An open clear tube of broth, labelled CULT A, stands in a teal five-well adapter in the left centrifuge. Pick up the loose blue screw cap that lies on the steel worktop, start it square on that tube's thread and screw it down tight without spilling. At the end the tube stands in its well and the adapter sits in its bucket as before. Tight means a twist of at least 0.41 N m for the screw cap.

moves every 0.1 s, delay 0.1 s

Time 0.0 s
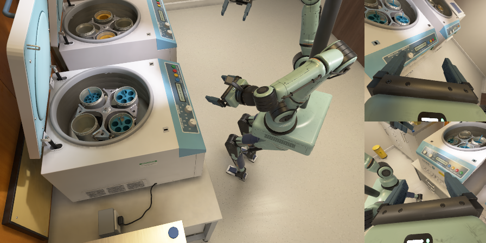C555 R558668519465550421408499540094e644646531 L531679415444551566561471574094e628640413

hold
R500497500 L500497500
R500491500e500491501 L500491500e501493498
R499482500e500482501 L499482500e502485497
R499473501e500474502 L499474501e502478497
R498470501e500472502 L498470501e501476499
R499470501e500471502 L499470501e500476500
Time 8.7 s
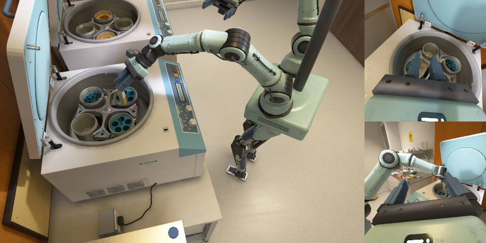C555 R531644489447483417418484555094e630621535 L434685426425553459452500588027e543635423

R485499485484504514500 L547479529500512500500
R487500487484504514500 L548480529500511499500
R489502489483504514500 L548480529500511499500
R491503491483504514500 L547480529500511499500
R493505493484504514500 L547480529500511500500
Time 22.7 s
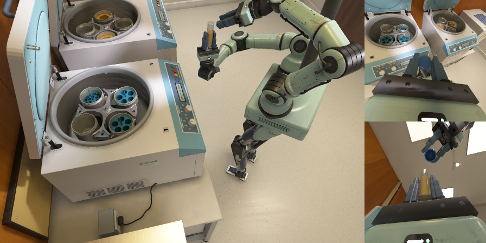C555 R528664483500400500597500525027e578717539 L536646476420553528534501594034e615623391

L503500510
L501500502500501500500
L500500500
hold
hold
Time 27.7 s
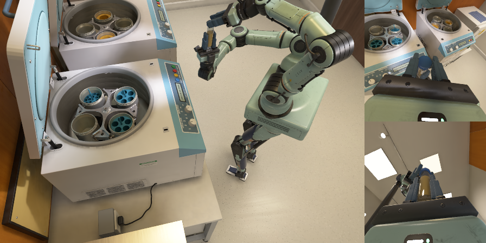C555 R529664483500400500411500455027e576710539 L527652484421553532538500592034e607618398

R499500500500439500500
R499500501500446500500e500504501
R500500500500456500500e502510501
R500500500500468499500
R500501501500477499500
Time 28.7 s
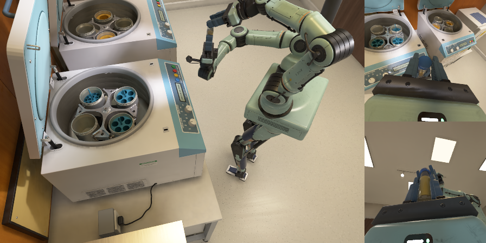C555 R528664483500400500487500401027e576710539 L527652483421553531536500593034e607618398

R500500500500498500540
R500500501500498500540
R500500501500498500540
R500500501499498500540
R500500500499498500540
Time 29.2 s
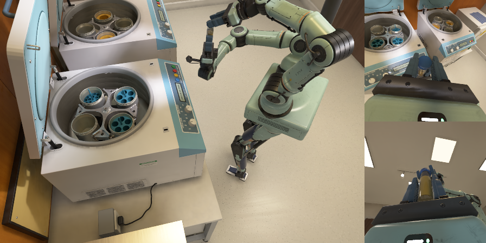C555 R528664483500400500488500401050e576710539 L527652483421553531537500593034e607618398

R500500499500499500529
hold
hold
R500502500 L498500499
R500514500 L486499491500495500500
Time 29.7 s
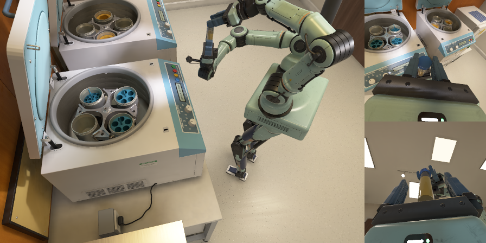C555 R528664483500400500489500401094e576710539 L527652484422553532538500592034e607618398

R500527500 L472498483500490500500
R500534500 L458500474500485500500
R500530500 L451505470500483500500
R500519500 L448511467500483501500
L448516467500485501500
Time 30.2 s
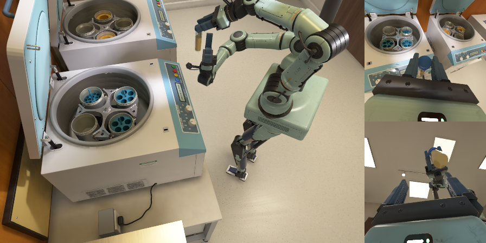C555 R529676483500400500489500401094e577716538 L511653474417554517520500598034e604617402

L448519468500486501500
L449520468501487500500
R500500500 L449521468500487500500
L449520468500487500500
L449521468500487501500
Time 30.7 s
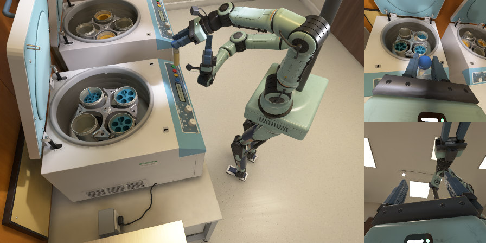C555 R528677483500400500489500401094e577717537 L488662459415553499499500600034e592615408

L450520469500487501500
L450520468500487501500
L450520469500487500500
L449520469500487500500
L450520469500487500500
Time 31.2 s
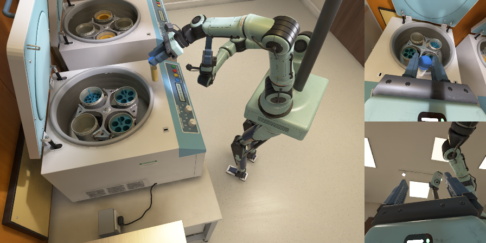C555 R529677483500400500489500401094e577717537 L464671444417553481478500598034e573618413

L450520469500487500500
L450520469500487501500
L450520469500487501500
L451521470500487501500
L456524473500485500500
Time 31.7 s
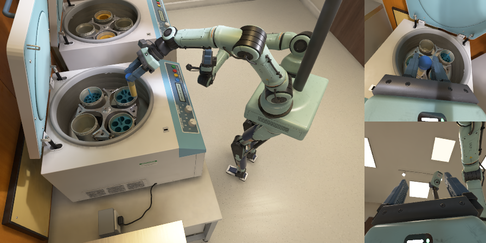C555 R529677483500400500489500401094e577717537 L441681430423553464458500591034e552628416

L463527477500482500500
L474530485500480500500
L484531491500479501500
L491532495500479501500
L493530495500480500500
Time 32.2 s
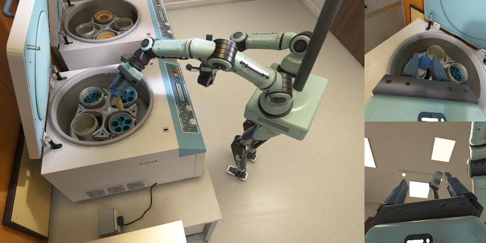C555 R528677483500400500489500401094e577717537 L428694421437553443433500575034e534645424

L495526496500483500500
L496520497500487500500
L498512499500492500500
hold
hold
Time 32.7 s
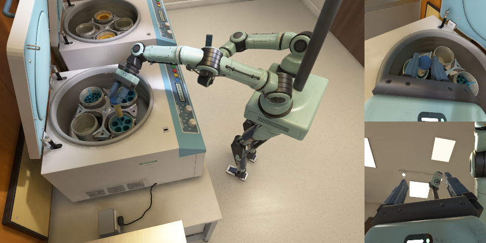C555 R528677483500400500489500401094e577717537 L426704419450553431419500559034e525661433

hold
hold
hold
hold
hold
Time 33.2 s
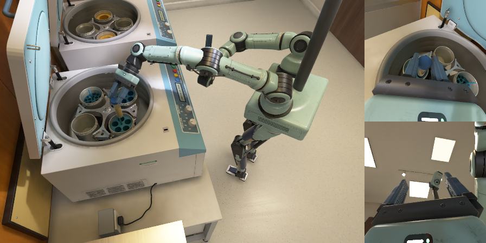C555 R528677483500400500489500401094e577717537 L426704419451553431419500558034e524662434

hold
L501506500500500501500
L501512500
L500516499
L500515500
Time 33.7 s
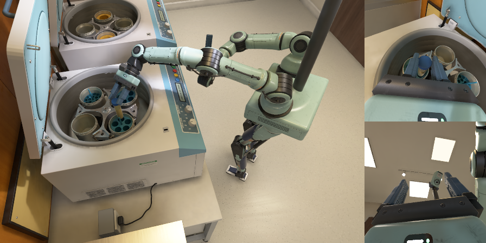C555 R529677483500400500489500401094e577717537 L426706419450553431419499558034e524662434

L500514500
L500514501
L500519500
L500525500
L500529499
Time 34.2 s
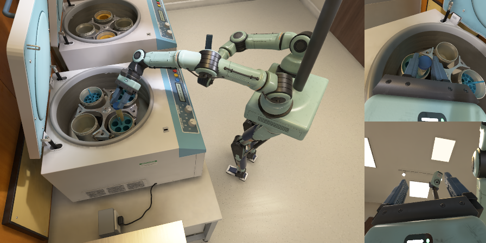C555 R529677483500400500489500401094e577717537 L426714419450553431419499558034e523665434

L500531500
L500530500
L500528500
L500522500
L500516500
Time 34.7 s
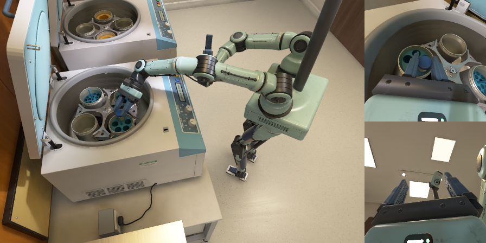C555 R528677483500400500489500401094e577717537 L426726419450553431419499558034e521671434

L500508500
hold
hold
hold
L500500500499500500512
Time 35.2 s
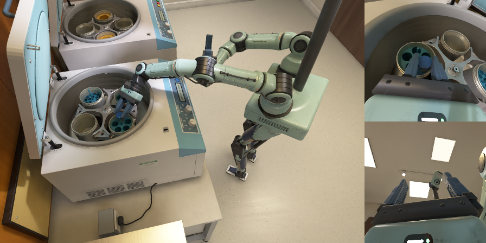C555 R528677483500400500489500401094e577717537 L426730419450553431419499558034e521673434

hold
hold
hold
L501494501
L502483503
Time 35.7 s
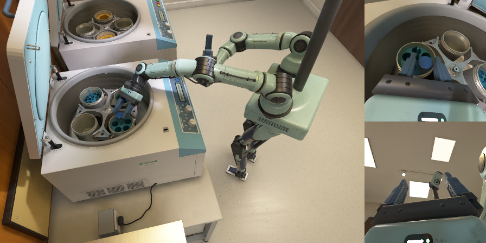C555 R529677483500400500489500401094e577717537 L426730419450552431419500558046e521673435

L504470504501501500503
L507462505501502500500
L514458503500506500509
L522458502500510500500
L528459500500513500508e531441470
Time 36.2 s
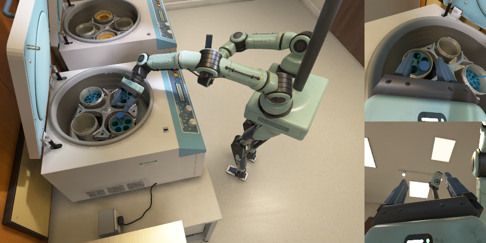C555 R528677483500400500489500401094e577717537 L429716421447552433421500562058e524663432

L531462500500514499500e535446470
L527467500500513499504
L522475501500511499500
L514484501500507499500
hold
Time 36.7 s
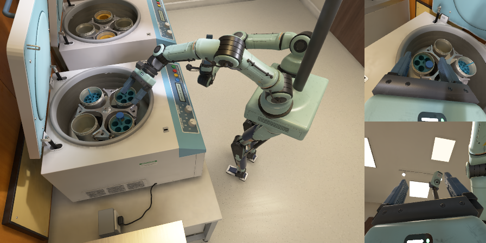C555 R529677483500400500489500401094e577717537 L442700421435553445435500576070e538640421

hold
hold
hold
hold
hold
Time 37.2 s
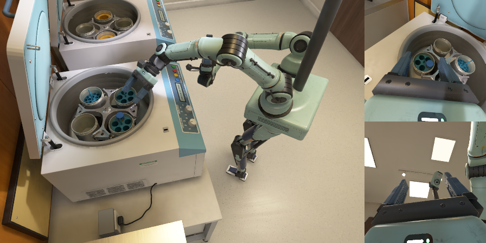C555 R529677483500400500489500401094e577717537 L442699421435553446436500577070e541637420

L500500500
hold
hold
hold
hold
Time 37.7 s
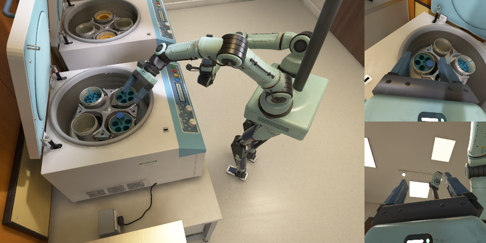C555 R529677483500400500489500401094e577717537 L442699421435553446436500577070e541637420

done
